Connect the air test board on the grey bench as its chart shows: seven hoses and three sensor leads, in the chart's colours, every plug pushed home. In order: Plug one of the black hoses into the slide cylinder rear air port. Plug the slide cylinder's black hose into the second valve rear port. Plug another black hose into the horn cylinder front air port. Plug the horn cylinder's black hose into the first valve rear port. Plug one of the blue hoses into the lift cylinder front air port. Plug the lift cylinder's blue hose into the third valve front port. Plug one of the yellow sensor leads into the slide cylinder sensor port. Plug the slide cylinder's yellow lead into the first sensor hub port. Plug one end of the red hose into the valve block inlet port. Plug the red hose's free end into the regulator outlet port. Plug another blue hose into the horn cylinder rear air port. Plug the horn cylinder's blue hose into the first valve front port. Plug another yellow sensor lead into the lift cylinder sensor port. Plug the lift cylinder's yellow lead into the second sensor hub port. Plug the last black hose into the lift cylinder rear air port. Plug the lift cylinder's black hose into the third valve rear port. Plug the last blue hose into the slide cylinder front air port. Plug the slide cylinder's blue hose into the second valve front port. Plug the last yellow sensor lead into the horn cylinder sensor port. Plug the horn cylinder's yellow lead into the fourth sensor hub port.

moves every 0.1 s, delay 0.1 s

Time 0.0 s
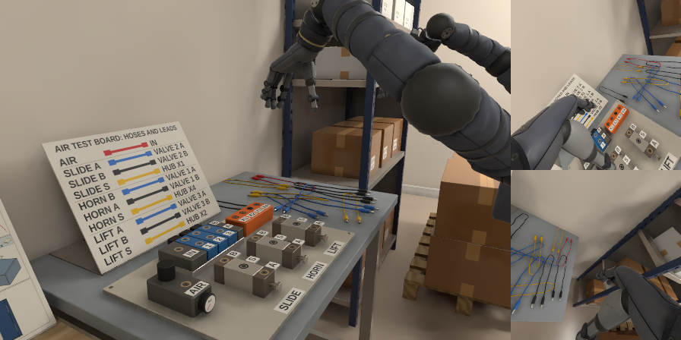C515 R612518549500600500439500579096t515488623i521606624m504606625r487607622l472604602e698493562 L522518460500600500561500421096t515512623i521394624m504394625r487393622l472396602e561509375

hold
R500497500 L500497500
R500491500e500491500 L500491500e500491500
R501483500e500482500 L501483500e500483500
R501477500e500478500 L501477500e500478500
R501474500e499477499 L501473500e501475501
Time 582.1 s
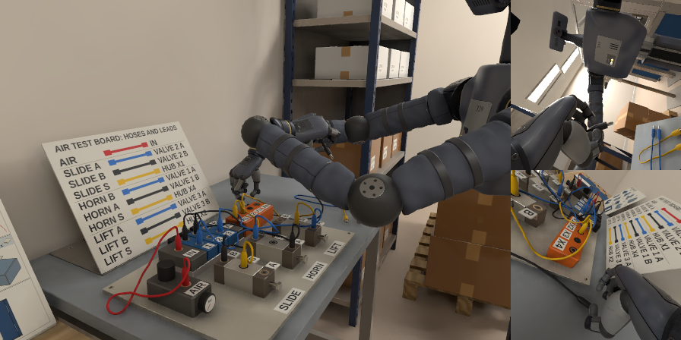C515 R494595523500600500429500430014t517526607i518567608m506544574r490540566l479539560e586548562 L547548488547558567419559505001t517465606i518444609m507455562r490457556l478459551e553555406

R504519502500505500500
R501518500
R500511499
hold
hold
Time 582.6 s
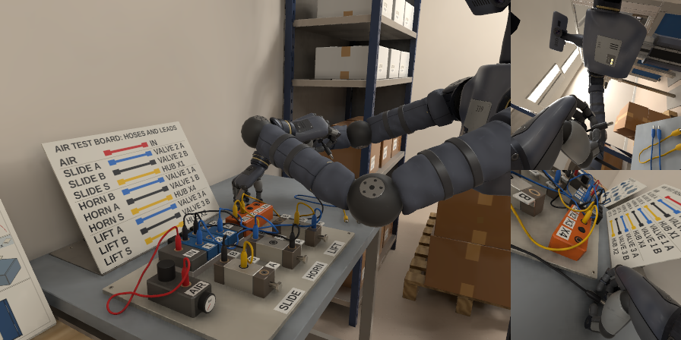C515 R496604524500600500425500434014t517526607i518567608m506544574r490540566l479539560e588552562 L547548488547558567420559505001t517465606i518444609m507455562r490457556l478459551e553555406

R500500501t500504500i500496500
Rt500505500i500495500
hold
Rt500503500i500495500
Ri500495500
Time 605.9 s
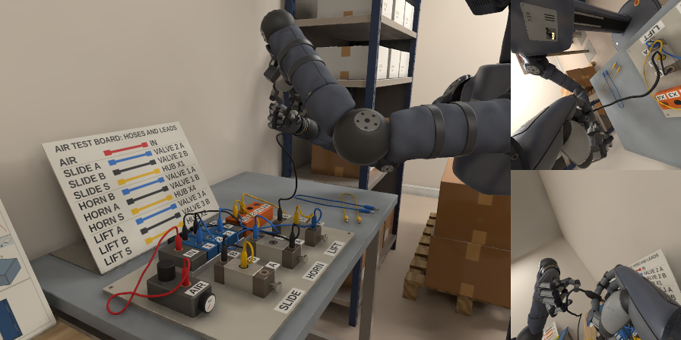C515 R521528508500494400410456502000t518535606i519555606m507545562r490543556l478542551e615574568 L520521491469562572408460495012t517472607i517434608m506457574r490460566l479461559e545525405

Re499501501 L500498528e500478514
L500500519e500485508
L500500506500500500500e500495503
hold
L500500498
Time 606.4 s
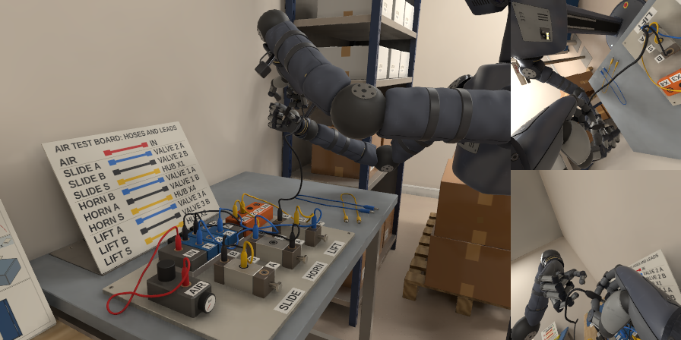C515 R522528508500494400410456502000t518535606i519555606m507545562r490543556l478542551e615573568 L520520501472561574410456503012t517472607i517434608m506457574r490460566l479461559e545517411

Rt503519490i504482487
hold
hold
L500501500
hold
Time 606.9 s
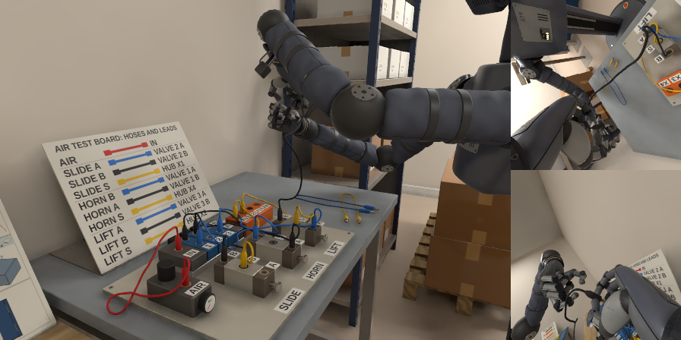C515 R521528508500494400410456502000t517535606i519555607m507545562r490543556l478542551e615574568 L519520501472561574410456503012t517472607i517434608m506457574r490460566l479461559e545517411

hold
hold
L507505507498499503500
L512511515497498506500
L512512521497498507500
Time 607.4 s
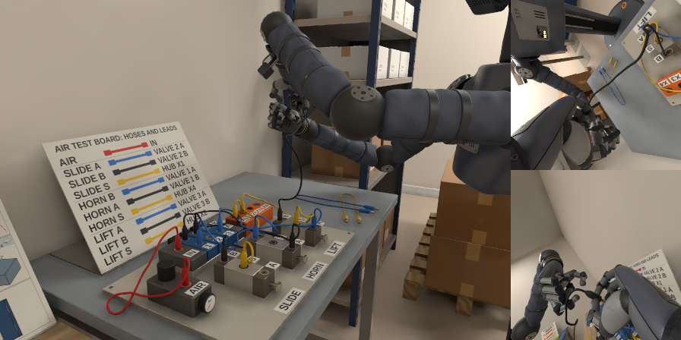C515 R521528508501494400410456502000t517535606i519556607m507545562r490543556l478542551e615574568 L521522503470562573412453503012t517472607i517434608m506457574r490460566l479461559e545517411

L510510523497498506500
L506506521
L502502517
L500501509
L500500502
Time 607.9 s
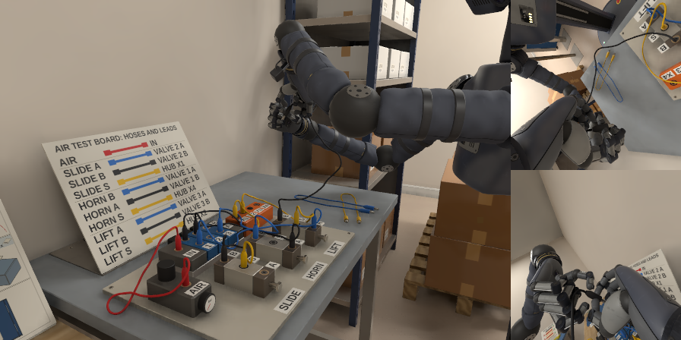C515 R521528508501494400410456502000t517535606i519556607m507545562r490543556l478542551e615574568 L524526514464562570415448502012t517472607i517434608m506457574r490460566l479461559e545517418

hold
hold
hold
hold
hold
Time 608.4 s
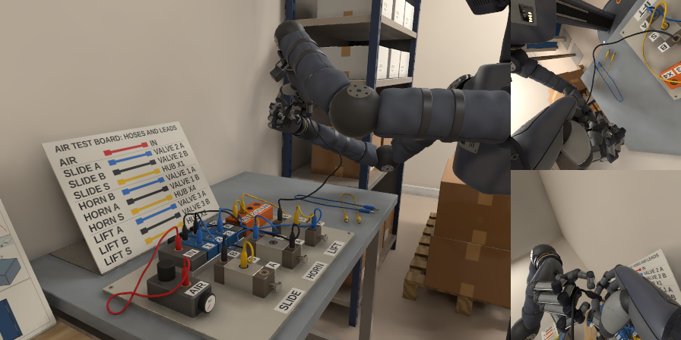C515 R521528508501494400410456502000t517535606i519556607m507545562r490543556l478542551e615574568 L524526513464562570415448502012t517472607i517434608m506457574r490460566l479461559e546517419

hold
hold
hold
hold
hold
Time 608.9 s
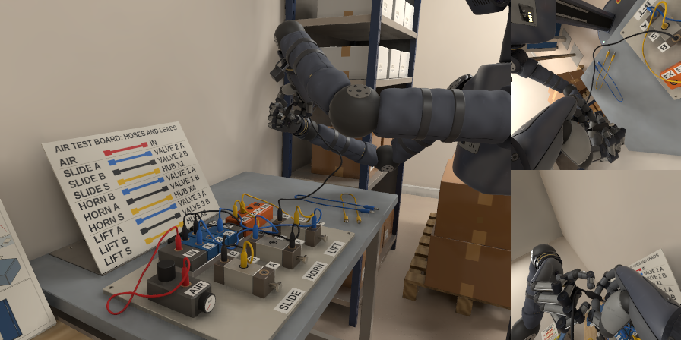C515 R521528508501494400410456502000t517535606i519556607m507545562r490543556l478542551e615574568 L524526513464562570415448502012t517472607i517434608m506457574r490460566l479461559e546517419

hold
Lm500499501
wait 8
Lm500501500
hold
hold
hold
hold
hold
Lm499499500
hold
hold
hold
Rt505519490
hold
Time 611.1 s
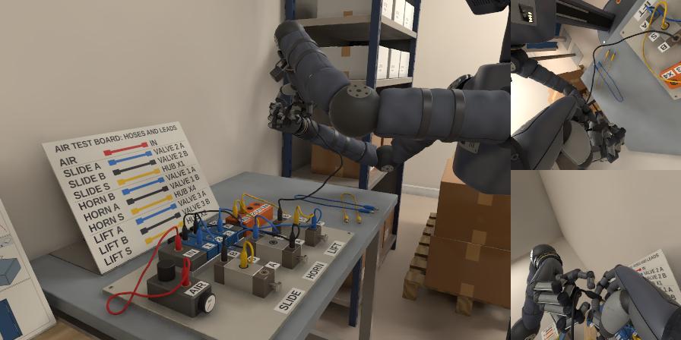C515 R521528508501494400410456502000t517535606i519556607m507545562r490543556l478542551e615574568 L524526513464562570415448502013t517473607i518434608m505456574r490460566l479461559e546517419

Lm501500501
hold
hold
hold
hold
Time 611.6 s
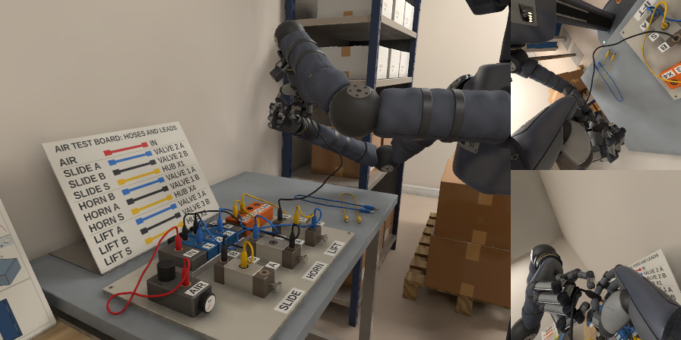C515 R521528508501494400410456502000t518535606i519555607m507545562r490543556l478542551e615574568 L524526513464562570415448502013t517473607i517434608m506456574r490460566l479461559e546517419

hold
hold
hold
L500500501
Lt500496500i500504500
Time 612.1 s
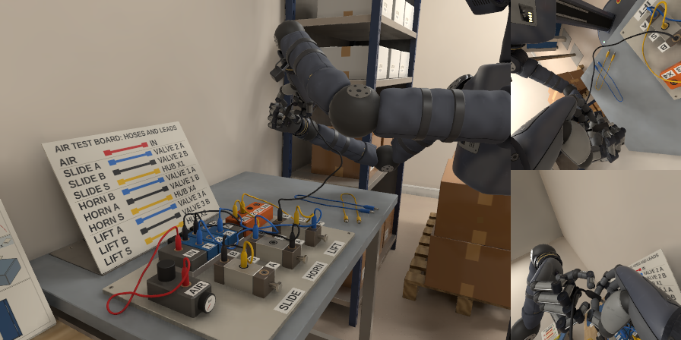C515 R521528508501494400410456502000t518535606i519555607m507545562r490543556l478542551e615574568 L524526513464562570415448502013t517473607i517434608m506456574r490460566l479461559e546517419

Lt500495500i500505500
Li501505500
L500500500i501505500
Lt500503500i501505500
L500501500i500505500
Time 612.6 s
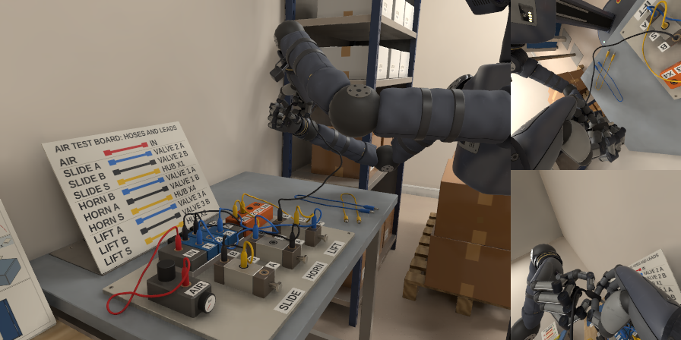C515 R521528508501494400410456502000t518535606i519555607m507545562r490543556l478542551e615574568 L524526514464562570415448502006t517468607i518439608m507456574r490460566l479461559e546517419

Li500505500
Li500505500
Li501505500
Lt500497499i500503498m499500500
Lt501490496i502508494m500500498r500500498l500500499
